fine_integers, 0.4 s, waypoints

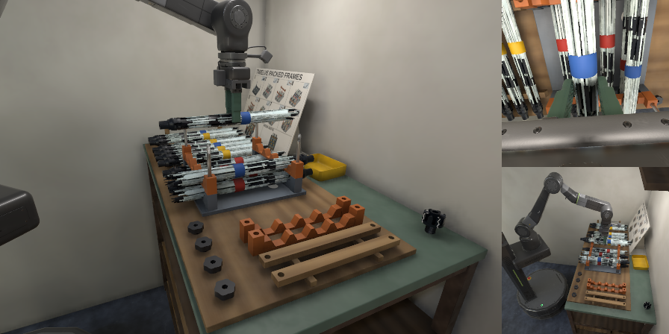R 506 -427 196, 0 0 -100, -70 -72 0, 31. Base. Camera -151 -734 343, 87 34 -37, 37 -93 1
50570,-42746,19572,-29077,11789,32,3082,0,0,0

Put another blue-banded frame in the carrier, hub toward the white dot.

47153,-46280,12944,-29120,11830,54,0,-5,4,0
